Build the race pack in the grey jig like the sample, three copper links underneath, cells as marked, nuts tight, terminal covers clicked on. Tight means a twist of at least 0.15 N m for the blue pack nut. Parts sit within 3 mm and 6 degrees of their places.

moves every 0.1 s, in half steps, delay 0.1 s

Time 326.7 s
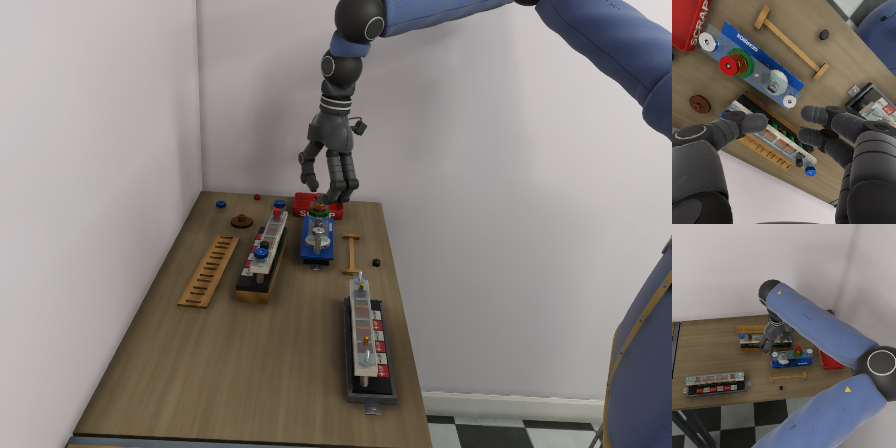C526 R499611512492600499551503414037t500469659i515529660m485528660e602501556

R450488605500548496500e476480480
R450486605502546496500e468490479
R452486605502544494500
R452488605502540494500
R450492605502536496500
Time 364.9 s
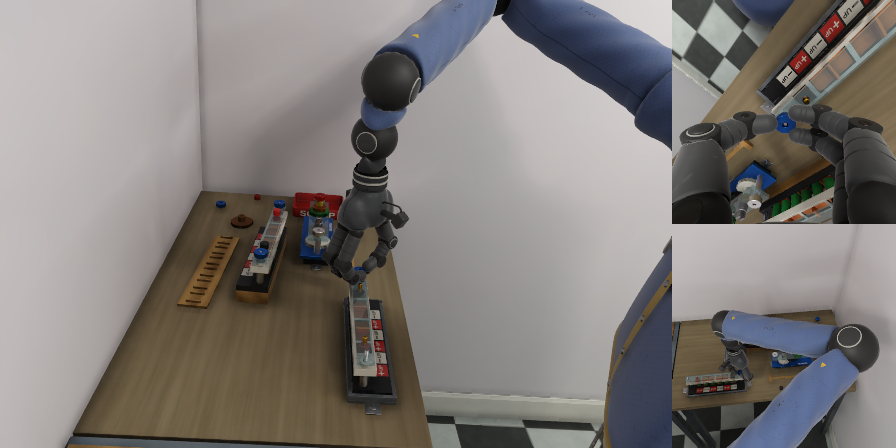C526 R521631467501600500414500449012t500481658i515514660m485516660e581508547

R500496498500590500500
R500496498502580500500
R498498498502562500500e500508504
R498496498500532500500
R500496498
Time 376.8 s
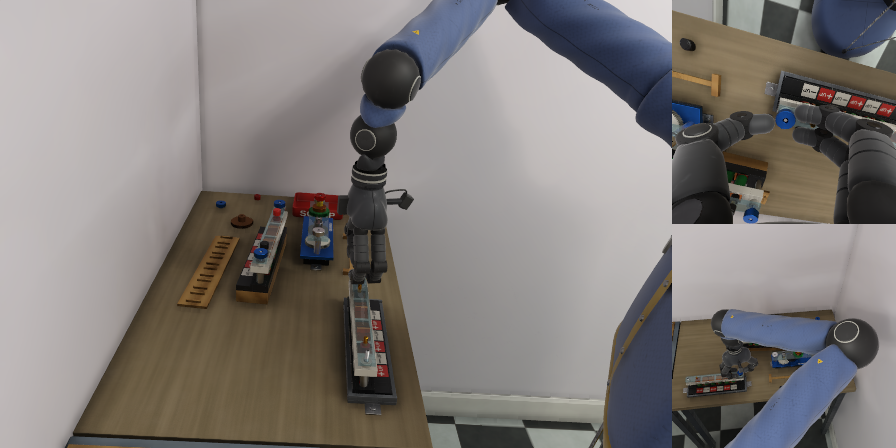C526 R520630467500600500528500404022t500477658i515522660m485522660e582501544

R500496498500406500500
R500498498500406500500e502486494
R500498496500408500500
R500496496500408500500e500486492
R502498496500406500500
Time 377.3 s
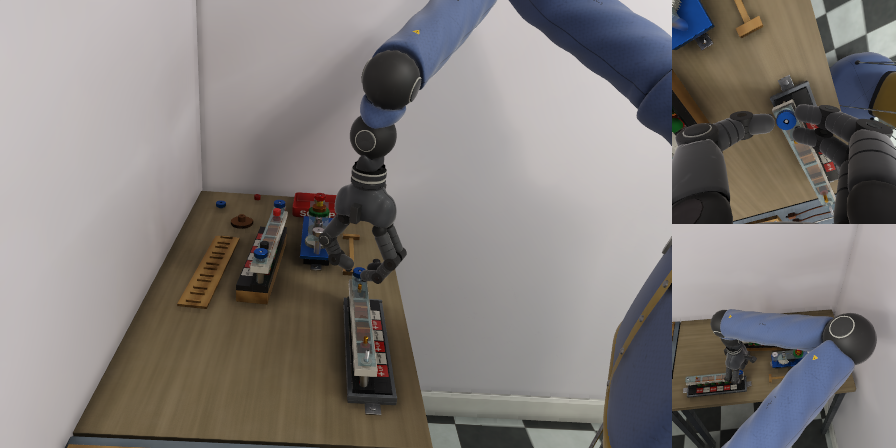C526 R520630467500600500596500470022t500477658i515522660m485522660e581495541

R502498496500406500500e502486492
R502498496500406500500
R502496496500406500500e502486492
R500496496500406500500
R502498498500406500500e500486492
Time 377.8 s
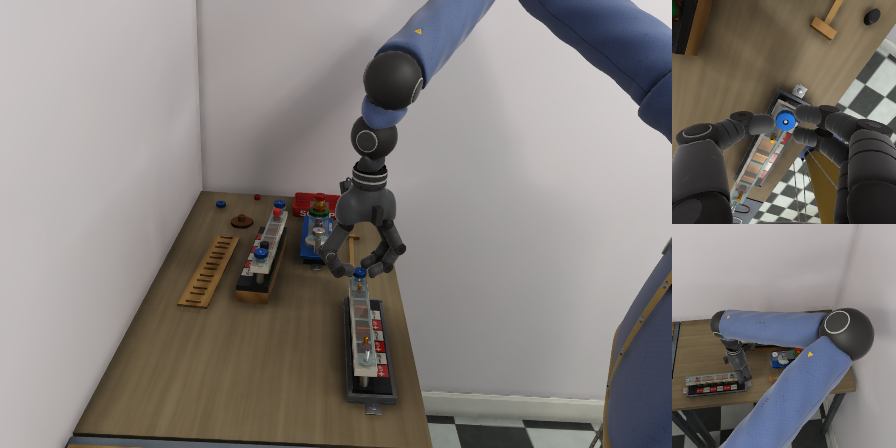C526 R520630466499600500582500557022t500477658i515522660m485522660e581490538

R502498498500406498500
R502496496500406500500
R502498496498406500500e504486494
R502498498498408500500
R502496498500408500500
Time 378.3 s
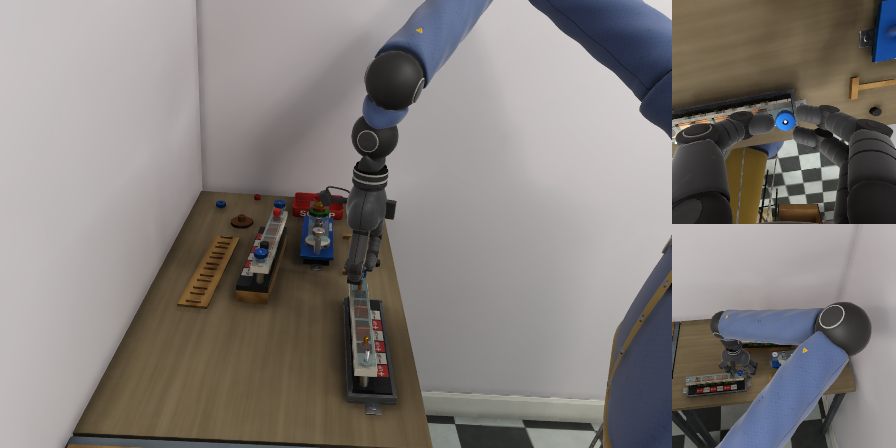C526 R521630466500600500506500600022t500477658i515522660m485522660e582485535

R502498498500406500500e500486488
R500498498500406500500
R500498498500414500500
R502504500500424500500e498492492
R502504500500448500500
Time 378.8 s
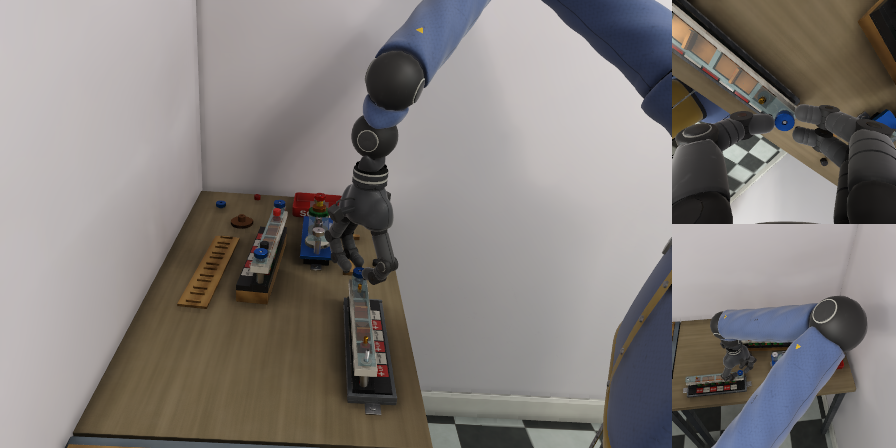C526 R521631466500600500433500574022t500477658i515522660m485522660e581482532

R500500496500478500500
Rt500500501
hold
hold
hold
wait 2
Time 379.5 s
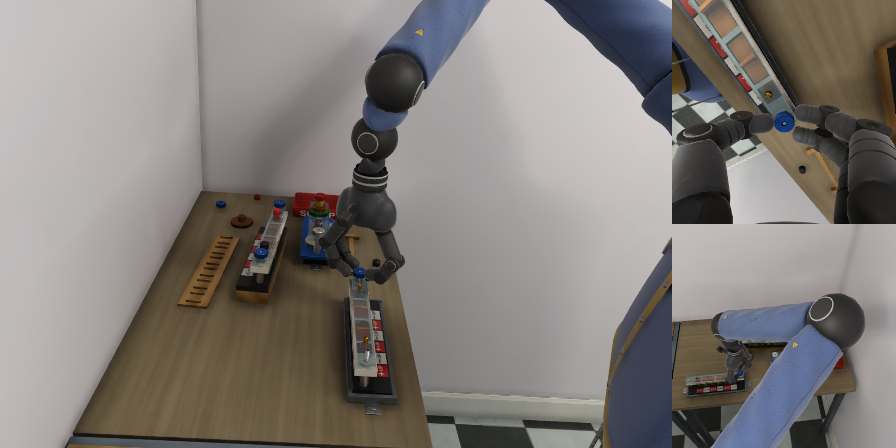C526 R521631466500600500418500557022t500477659i515522660m485522660e581481531

hold
Ri500495500m500495500
hold
Ri500495500m500495500
Ri500495500m500495500
Ri500495500m500495500
Ri500495500m500500499
R502500498t500504498i500498498m500498498
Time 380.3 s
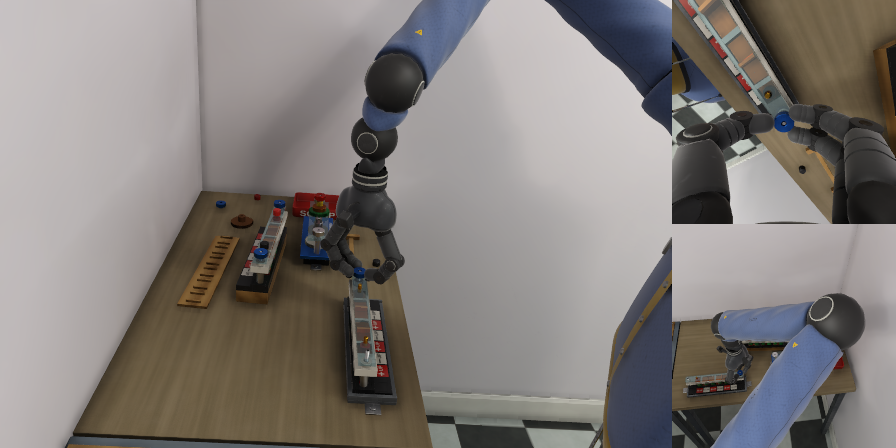C526 R521631466500600500418500557016t500477659i515514661m485516661e581481531

Rt500509496i500496497m500494497
R502498498t500510495i500495496m500492496
Rt500508496m500493497
Rt500508496i500493497m500492497
Rt500509497
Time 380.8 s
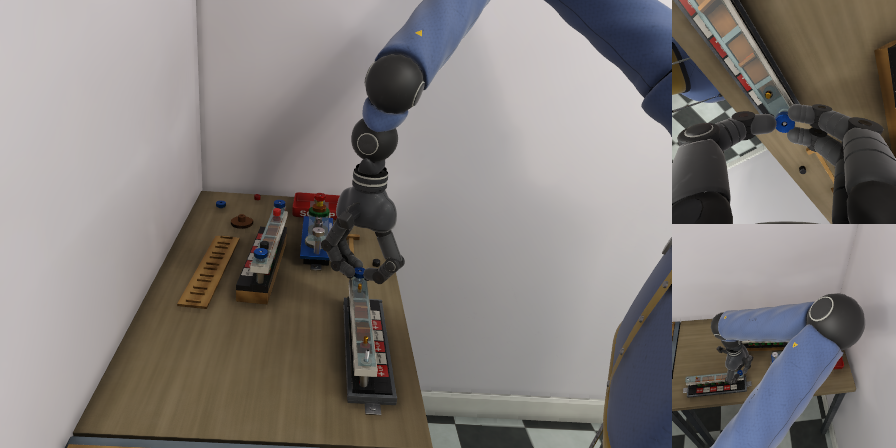C526 R521632466500600500418500557013t500479658i515514660m485515660e581481531

Rt500509496m500492497
Ri500493496m500492496
Rt500510495i500492496m500491496
R500498498500504500500m500490495
R500498498500516500500t500512494i500491495
R500498498500532500500
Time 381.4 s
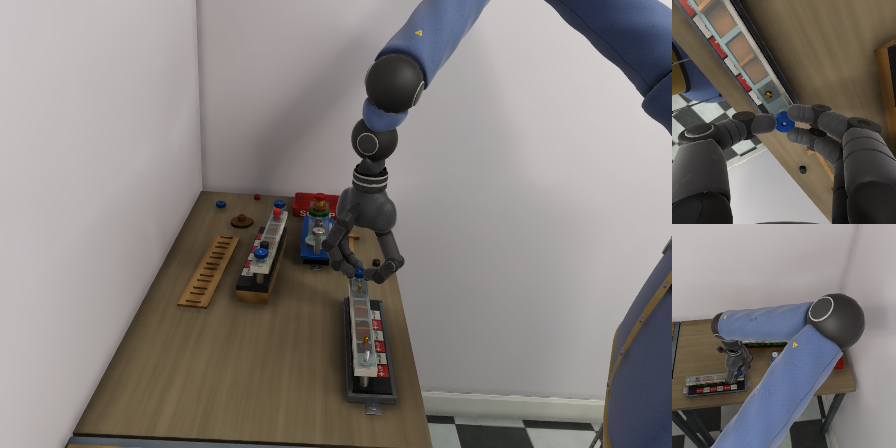C526 R521632466500600500419500559012t500479658i515513660m485514660e581481531

R500498498500556500500
R500498498500578500500e500516512
R500498498502588500500
R498498496502592500500
R498496496500594502500e504522518
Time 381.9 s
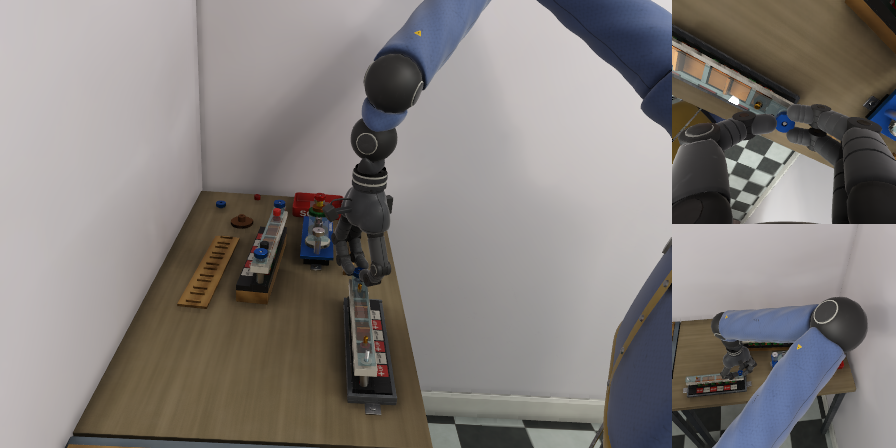C526 R521632466500600500472500596011t500480658i515513660m485514660e581486534

R500496498500594502500
R500498498502594500500
R498498498502594500500e496518508
R498498496502594500500
R500498496502594500500
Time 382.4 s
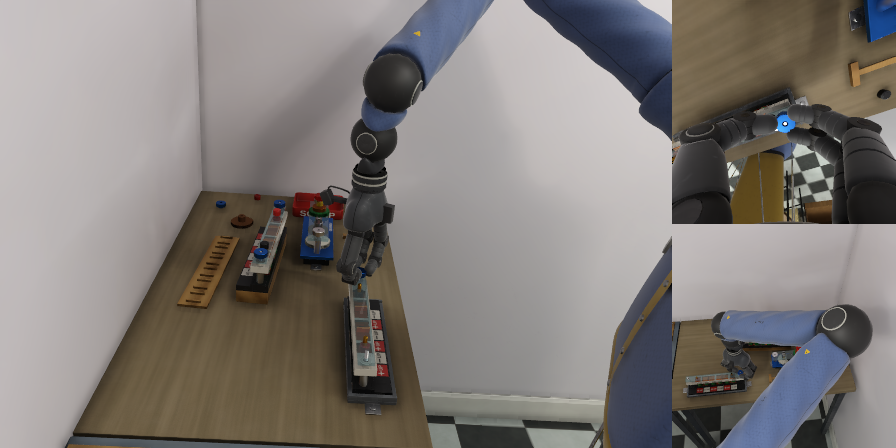C526 R520632467500600500558500581010t500481657i515513660m485515660e581490538

R500498498500594500500t500509496i500490494m500489495e502520512
R500498498500592500500
R500498498502592500500
R500498498502594500500e498520510
R500498498502594500500
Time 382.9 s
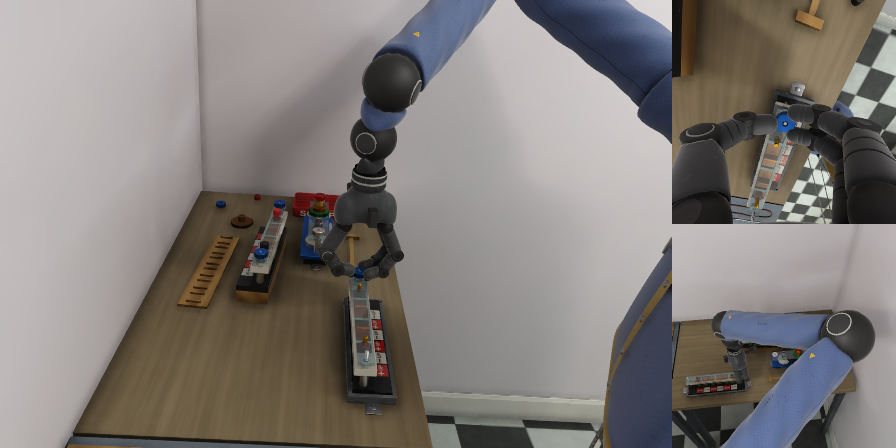C526 R520632467500600500600500506010t500481658i515513660m485515660e581495541

R500498498502594500500e500520512
R500498498500594500500
R502498498500596500500e502518510
R502498496500596500500
R500498496502594500500i500493495m500487493
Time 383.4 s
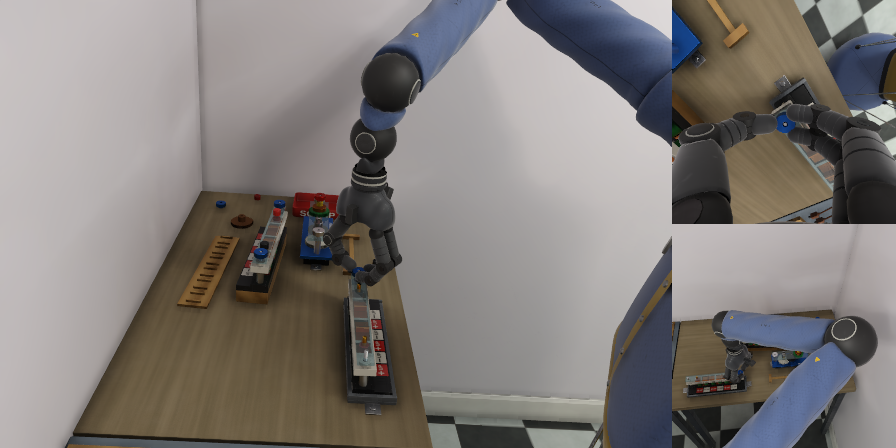C526 R520632467500600500566500425010t500481658i515510659m485516661e582500544

R502498496502594498500i500497497e498518508
R502500496500596498500
R500504496502596500500t500512495i500500501m500485492e498520508
R500502498502580500500m500482491
R500502498500556500500i500503504m500481490
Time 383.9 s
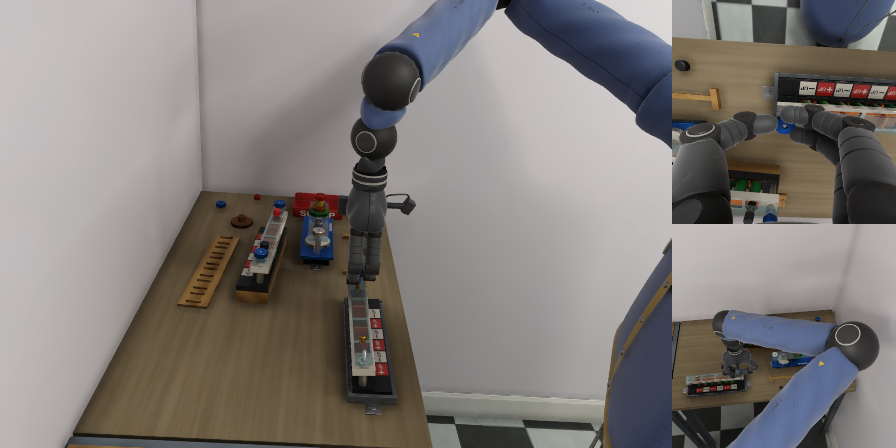C526 R521631467500600500484500401007t500481658i515504654m485518661e581504545

R500502498500538500500
R500502498500532500500e498506500
R498504498500532500500i500506506m500482490
R498504498500532500500m500481489
R500504498500532500500i500508507
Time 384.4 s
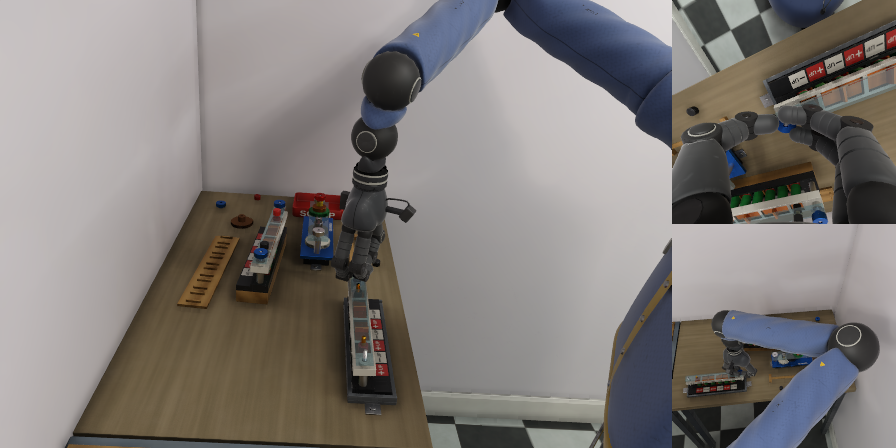C526 R521631467500600500453500412005t500482658i515502653m485518662e582505546

R500504498502532500500
R500504498502532500500i500510508m500482489
R498504498500534500500i500511509
R498504498500534500500t500510494i500512510m500479487e502508506
R500504498500532500500
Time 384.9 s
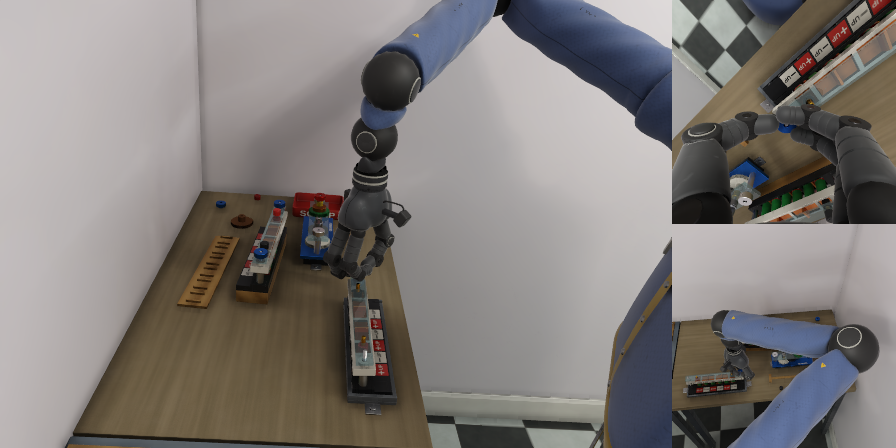C526 R521631467500600500427500432004t500483658i515500653m485519662e581507547

R500504498500532500500i500514511m500480488
R498502498500532500500i500516512m500480488
R498502498500536500500
R498502498502548502500e502510506
R500502496502556502500
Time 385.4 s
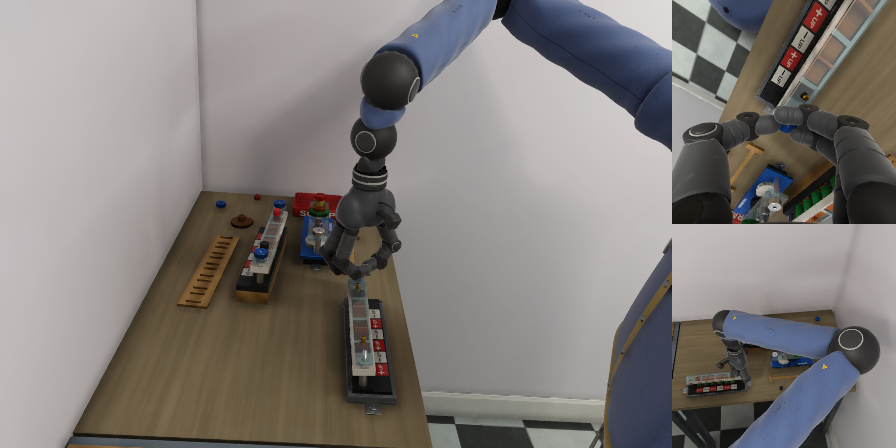C526 R521631467501600499409500459001t500485657i515498652m485518662e582509548

R500502496502536500500
R498504498500512500500m500480487
hold
hold
R498502498t500506497i500511508m500485491
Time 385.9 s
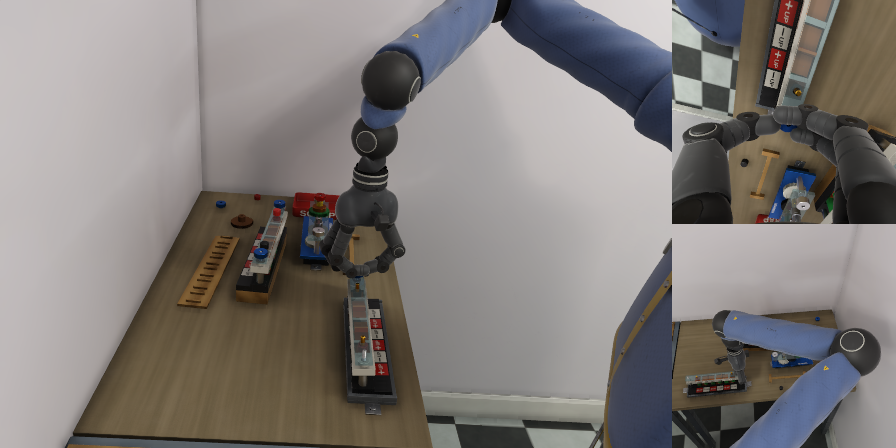C526 R521631467500600499402500479001t500485657i515498652m485519662e582510548

Rt500502499i500503503m500495498
Rt500499500i500501500m500501500
R500502498t500498500i500503500m500502500
Rt500497500i500505501m500503500
Rt500496500i500508502m500504500
Rt500495502i500522507m500505499
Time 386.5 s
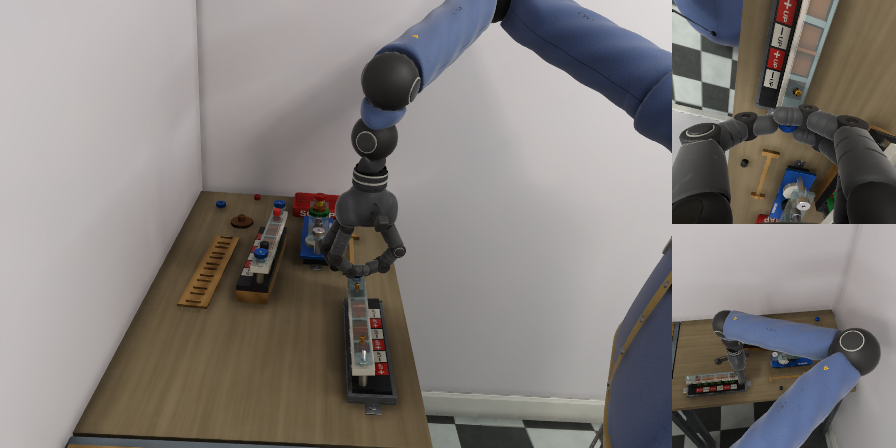C526 R521631467500600499402500480007t500481657i515499650m485523662e582510548

Ri500527509m500504498
Ri500529510m500502497
Ri500526510m500499497
Ri500523509m500497497
Ri500502502m500496500
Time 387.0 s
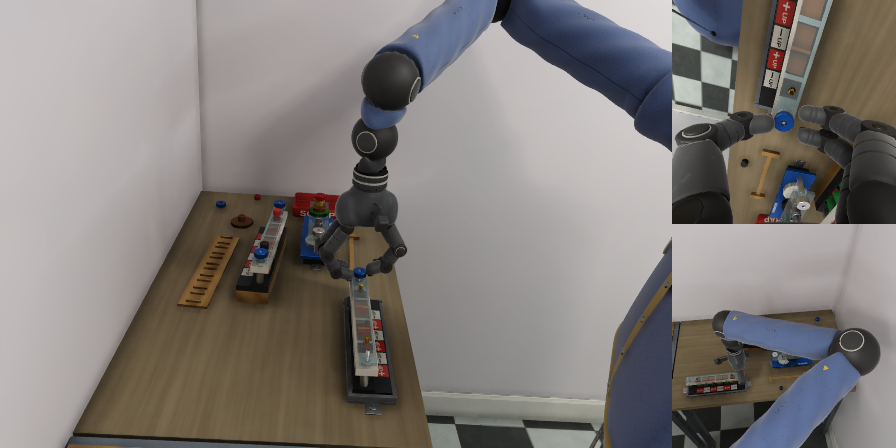C526 R521632467500600499402500480029t500477658i515530661m485527659e582510548

Ri500491499m500495501
Ri500488498
hold
Rt500497500i500499499m500502500
R500488498t500492500i500505499m500506500
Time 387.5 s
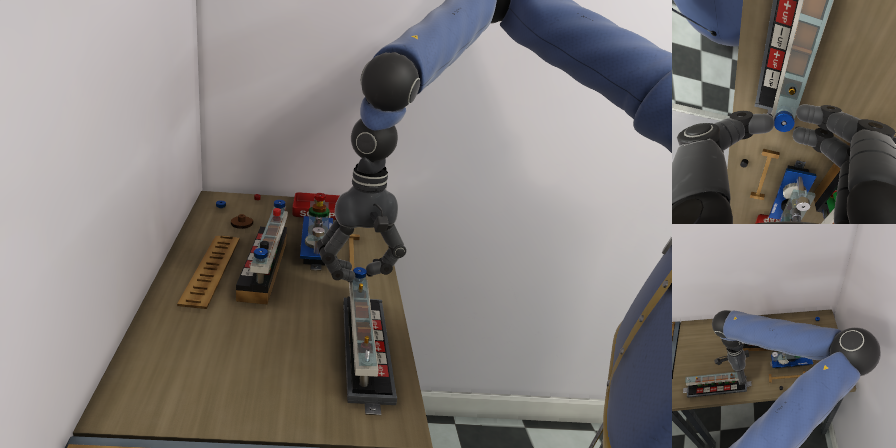C526 R521632467500600499402500480024t500476659i515523660m485522660e582510548

R500474498t500492500m500506500
R498450502t500496500i500504500e516468496
R492424508e526452496
R474420528e532434491
R453436555e532436489
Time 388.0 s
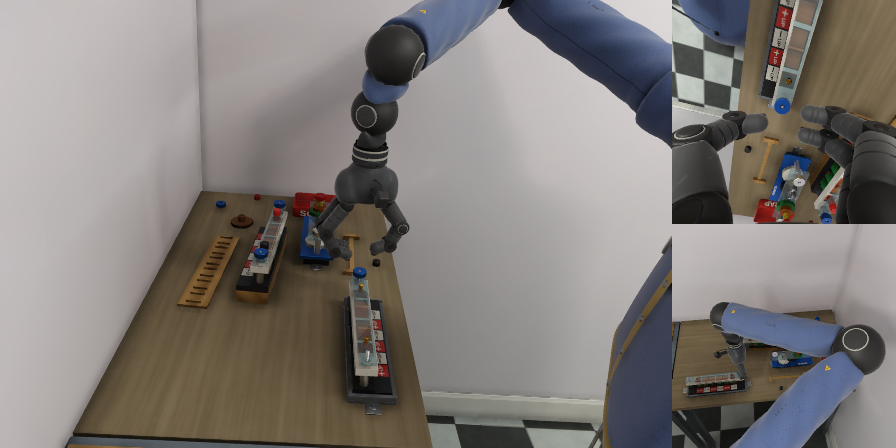C526 R518617470500600499402500479036t500470659i515528660m485528660e587498547

R435460577500498500500e520468494
R425486591500492500500e506498502
R420502597502480500500e494510502
R420508595502468502500e488512498
R420510593504460504500e482510494
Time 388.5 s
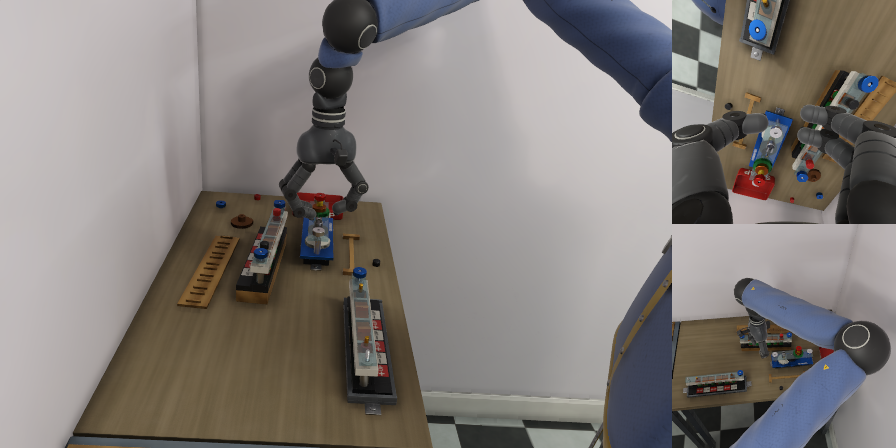C526 R497613495501600499406500465036t500470659i515528660m485528660e588495546

R420510593504456506500e476510490
R418510595504452504500e472524494
R420512597504450504500e466528491
R420514595504448504500e460520481
R420512593506448504500e456514473
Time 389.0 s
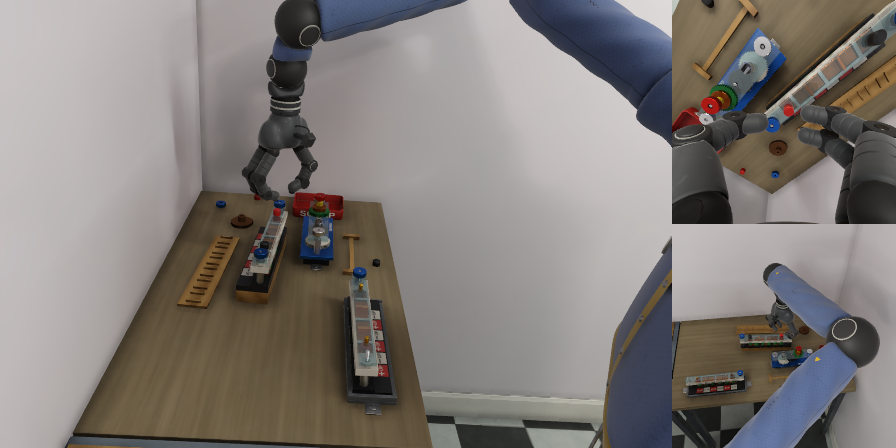C526 R475617523498600500431498427036t500470659i515528660m485528660e580498542

R418512595506452504500e448526471
R418512595506454504500e442540471
R418512595504458504500e436560473
R420514595504464504500
R427516587504476504500
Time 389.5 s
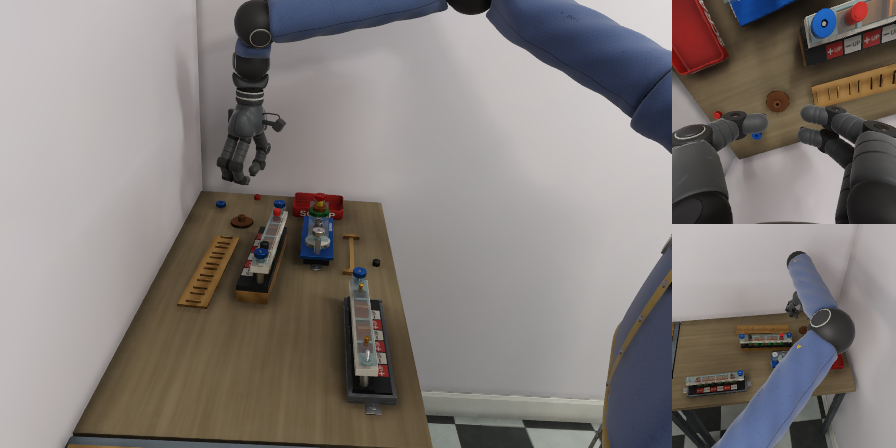C526 R453620550496600500466499406036t500470659i515528660m485528660e564509533

R435518573
R443522565
R449538557
R455556551e413622417
R469556532
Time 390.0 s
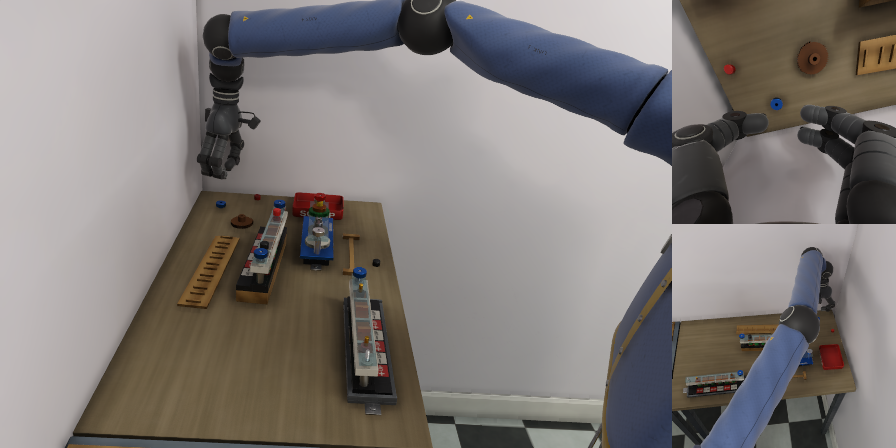C526 R438627568495600500470498405036t500470659i515528660m485528660e547524520

R484542510e463586459
R498522500e478558478
Re488534484
hold
hold
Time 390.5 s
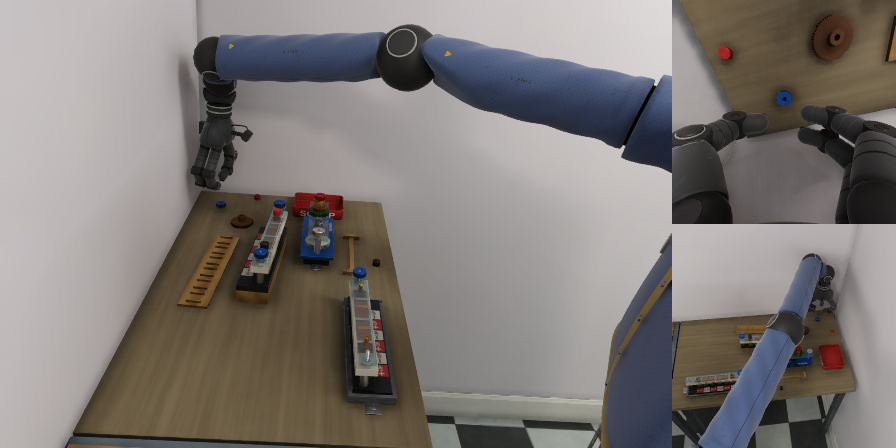C526 R435635571494600501471499404036t500470659i515528660m485528660e538540511

R506500496
hold
hold
hold
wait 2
R508498494
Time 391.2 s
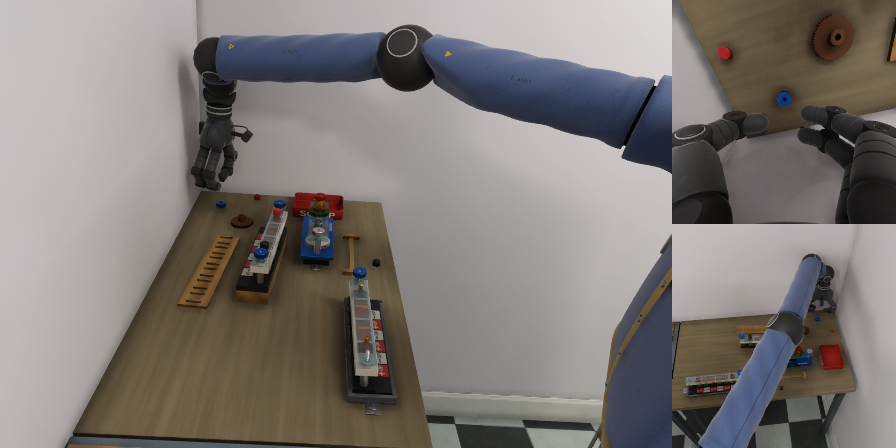C526 R435635572494600502470500404036t500470659i515528660m485528660e538540511

R510496494
R508496494
hold
hold
hold
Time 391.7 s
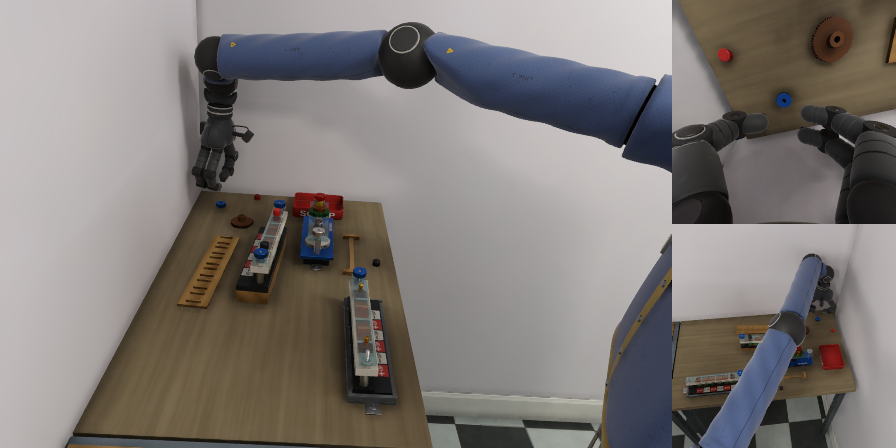C526 R435635571494600502470500404036t500470659i515528660m485528660e539539512

R512512494
R520528492
R520544492500500498500
R514550492
R506546492
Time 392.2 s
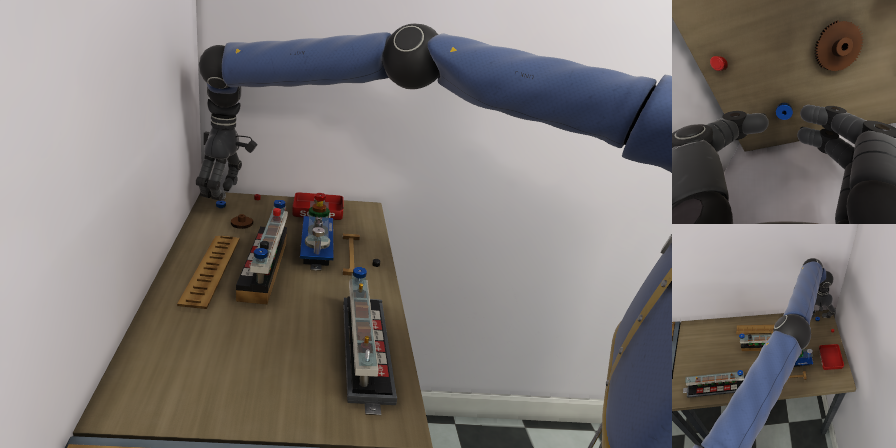C526 R438645570495600501471500404036t500470659i515528660m485528660e541542516

R506532496
R506516494
R506500496
hold
hold
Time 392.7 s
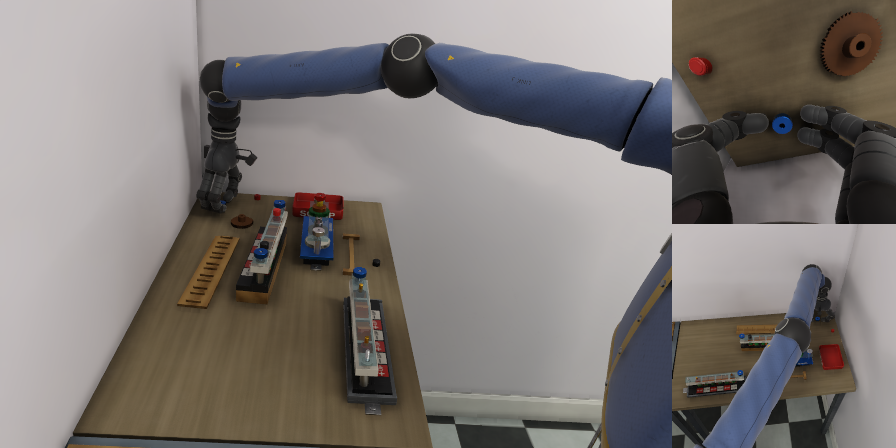C526 R438650570495600501471500404036t500470659i515528660m485528660e541544517

Rt500507500i500496500m500496500
Rt500508500i500495500m500495500
Rt500506500i500495500m500495500
Ri500495500m500495500
Rt500501500i500495500m500495500
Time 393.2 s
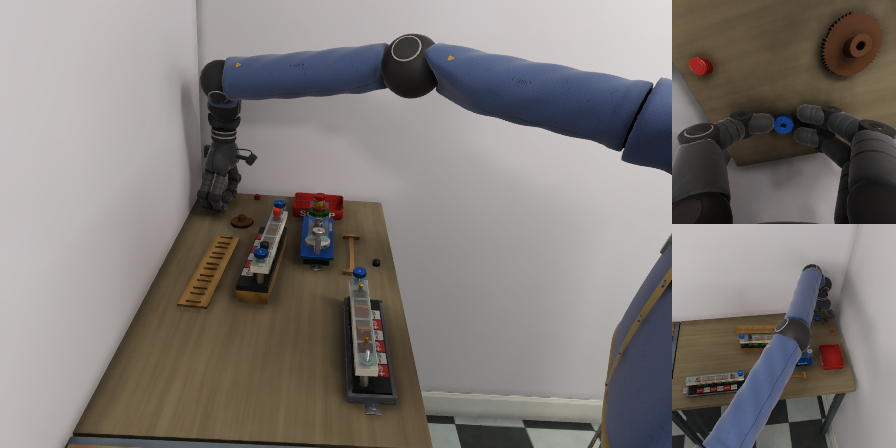C526 R438650570495600501471500404024t500477659i515524660m485524660e541544517

Rt500502500i500495500m500495500
Rt500503500i500495500m500495500
Rt500503500i500495500m500495500
Rt500499500i500495500m500499500
Ri500495500m500501500
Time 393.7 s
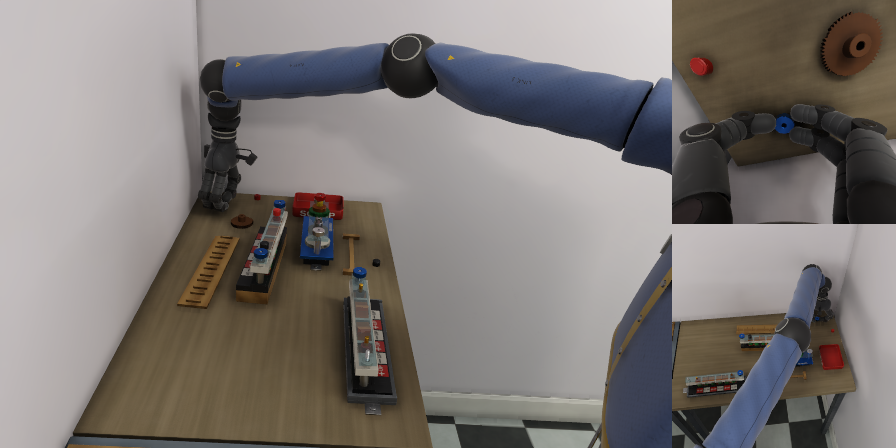C526 R438649570495600501471500404015t500479659i515515660m485518661e541544517

Ri500495500
Ri500495500
Ri500495500
Rt500502500i500500499m500499500
Rt500505499i500499499m500496499
